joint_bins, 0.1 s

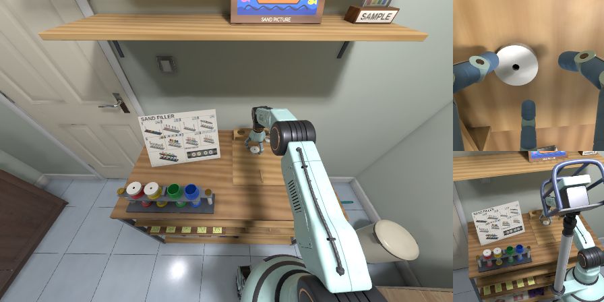R joints -3 67 50 -4 60 -137, 670 26 57, -2 -6 -100, -80 60 -2, 70, tips 0 -43 147, 37 22 147, -37 21 147. Torso joints 320. Base. Head 0 50. Camera 45 210 768, 64 0 -76, 0 -100 0

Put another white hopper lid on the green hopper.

129 134 116 132 133 131 126 128 128 128 128 128 128 128 128 128 128 128 128 128 128 128
